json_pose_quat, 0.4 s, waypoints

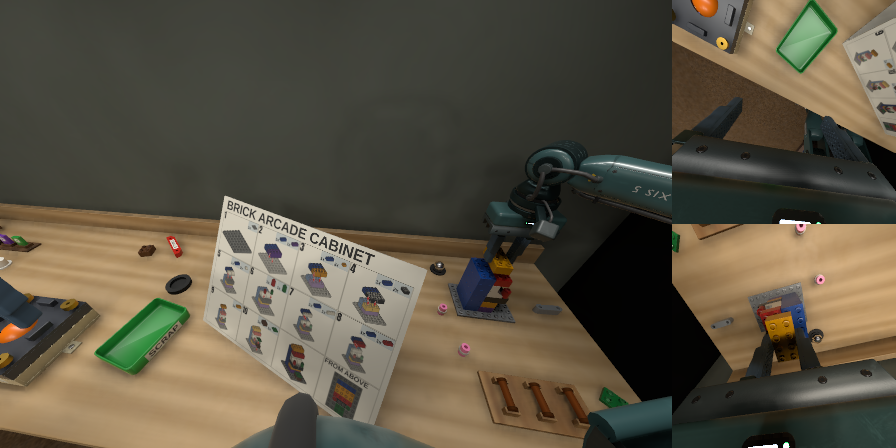R 415 -405 1010, 1 -1 -100, 30 95 -1, 30. L 321 399 1102, 1 -1 -100, 0 -100 1, 110. Base. Camera 116 -12 1355, 80 -11 -59, -14 -99 0
{"right": {"position": [0.415, -0.405, 1.010], "rotation": [0.004, 0.153, 0.988, -0.004], "gripper": 0.030}, "left": {"position": [0.321, 0.399, 1.102], "rotation": [0.005, 1.000, 0.001, 0.005], "gripper": 0.110}, "base": [0.000, 0.000, 0.000]}

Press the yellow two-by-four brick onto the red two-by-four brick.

{"right": {"position": [0.414, -0.403, 1.003], "rotation": [0.004, 0.138, 0.990, -0.002], "gripper": 0.020}}
